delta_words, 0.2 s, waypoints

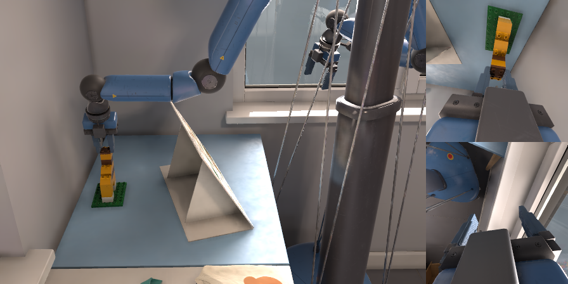R 372 577 1580, -17 97 17, -45 -24 86, 94. L -339 673 1245, -2 97 24, -100 0 -7, 31. Base. Camera 1570, 0 47 88, 100 1 0

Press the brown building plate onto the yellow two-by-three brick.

R left 2 tipaway 0 L right 1 tipaway 0 open 7 B500500500
